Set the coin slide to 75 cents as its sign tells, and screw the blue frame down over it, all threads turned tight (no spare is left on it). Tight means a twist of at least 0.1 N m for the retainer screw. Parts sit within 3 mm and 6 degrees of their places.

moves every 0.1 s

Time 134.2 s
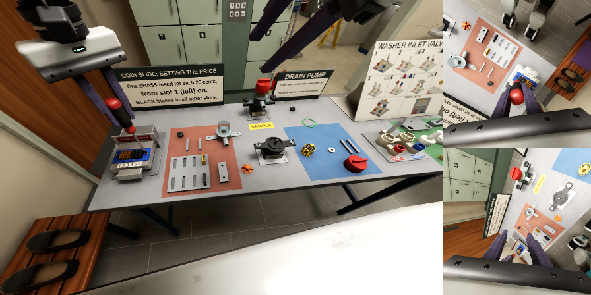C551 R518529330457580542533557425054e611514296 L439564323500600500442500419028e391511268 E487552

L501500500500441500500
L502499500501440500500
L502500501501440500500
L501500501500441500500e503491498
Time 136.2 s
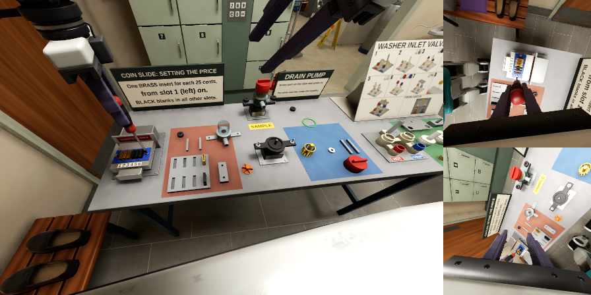C551 R518529331457580542533557425054e611514296 L438564325500600500456500590028e399490261 E487552

L500505500500498500500
L500506500
L500505500
hold
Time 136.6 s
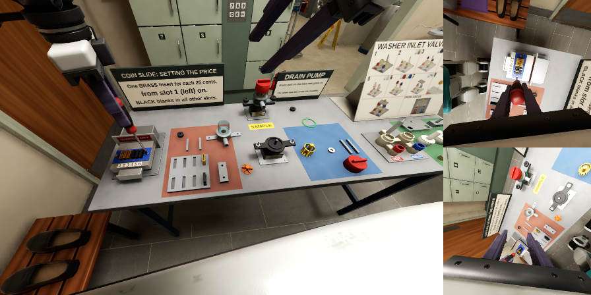C551 R518529331457580542533557425054e611514296 L438565325499600500456500590028e399491261 E487552

hold
L500505501500518499500
L501506501500536499500
L501506501500542499500
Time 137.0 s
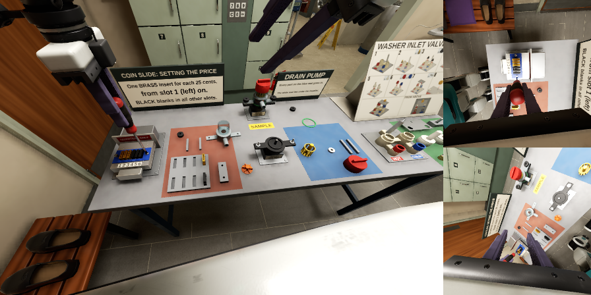C551 R518529331457580542533557425054e611514296 L438564325499600500487500599028e398492262 E487552

L501506501500543499500
L501506501500543499500e495508502
L501506501500543499500
L502506501500543499500
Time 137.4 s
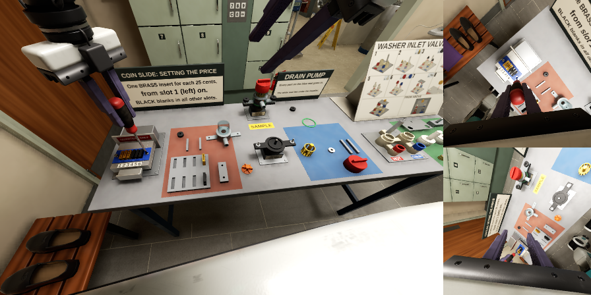C551 R518529331457580542533557425054e611514296 L439564325499600500548501588028e397495263 E487552

L502505500500543499500
L501505500500543498500
L501505500500543498500
L501505500500543498500
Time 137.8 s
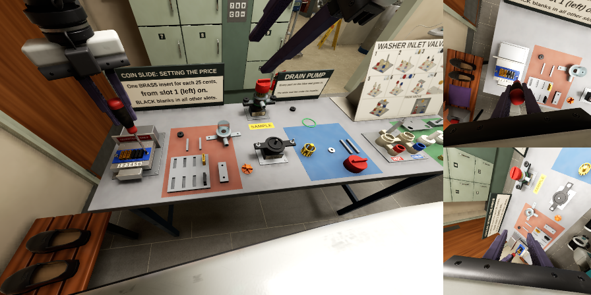C551 R518529331457580542533557425054e611514296 L439564325499600500590501543028e395499265 E487552

L502505500500543499500
L502505499499543499500e496507501
L501505499499543499500e496507501
L501505499499543498500e495509501
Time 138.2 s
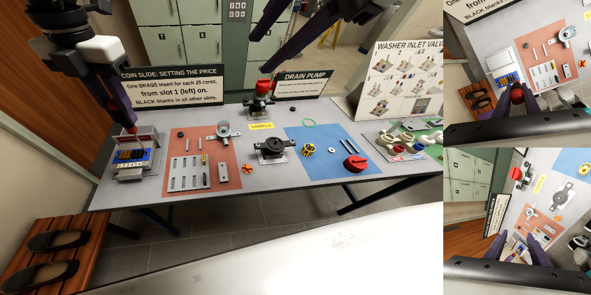C551 R518529331457580542533557425054e611514296 L439565325498600500598502481028e394502266 E487552

L501505499499543498500e495510501
L501505499499543498500e495510501
L501505499499544498500e495510501
L500505498499544499500e495509501
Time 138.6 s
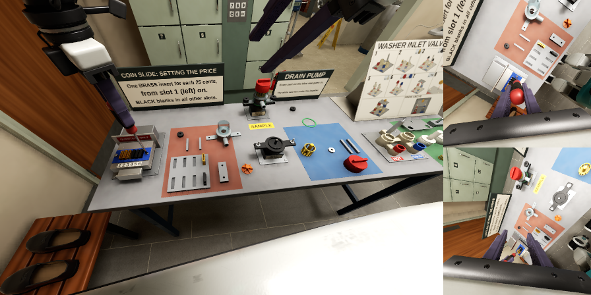C551 R518529331457580542533557425054e611514296 L439564324499600500568501427028e393504266 E487552

L500505498499543499500e495509501
L500505499499543499500e495510501
L500505499499543499500e496509501
L500505499498543499500e497509501
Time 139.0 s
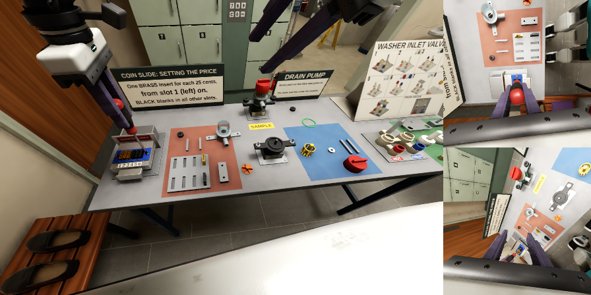C551 R518529331457580542533557425054e611514296 L439565324499600501512501401028e392507267 E487552

L499505499498543499500e497508501
L499505499499543499500
L499505499499543499500
L499505500499544499500
